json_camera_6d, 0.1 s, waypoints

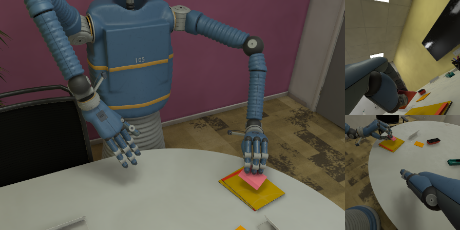R -272 89 1492, -11 46 88, 70 67 -26, 43, tips 92 166 118, 46 225 160, 8 245 163, -30 232 155. L 337 238 1458, -16 89 -43, 5 44 90, 0, tips 27 -63 197, 37 -87 199, 7 -88 198, -21 -86 193. Camera 1051, 3 -85 -53
{"right": {"position": [-0.272, 0.089, 1.492], "rotation": [0.709, -0.585, 0.394, 0.696, 0.671, -0.256], "gripper": 0.043, "thumb": [0.092, 0.166, 0.118], "index": [0.046, 0.225, 0.160], "middle": [0.008, 0.245, 0.163], "ring": [-0.030, 0.232, 0.155]}, "left": {"position": [0.337, 0.238, 1.458], "rotation": [-0.986, -0.122, 0.117, 0.052, 0.439, 0.897], "gripper": 0.000, "thumb": [0.027, -0.063, 0.197], "index": [0.037, -0.087, 0.199], "middle": [0.007, -0.088, 0.198], "ring": [-0.021, -0.086, 0.193]}}

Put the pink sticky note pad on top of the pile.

{"right": {"position": [-0.272, 0.089, 1.493], "rotation": [0.708, -0.587, 0.392, 0.697, 0.671, -0.254], "gripper": 0.043, "thumb": [0.092, 0.166, 0.118], "index": [0.047, 0.229, 0.154], "middle": [0.008, 0.245, 0.163], "ring": [-0.030, 0.232, 0.155]}, "left": {"position": [0.348, 0.257, 1.467], "rotation": [-0.986, -0.114, 0.119, 0.057, 0.445, 0.894], "gripper": 0.000, "thumb": [0.027, -0.075, 0.192], "index": [0.036, -0.077, 0.195], "middle": [0.008, -0.085, 0.197], "ring": [-0.021, -0.086, 0.193]}}
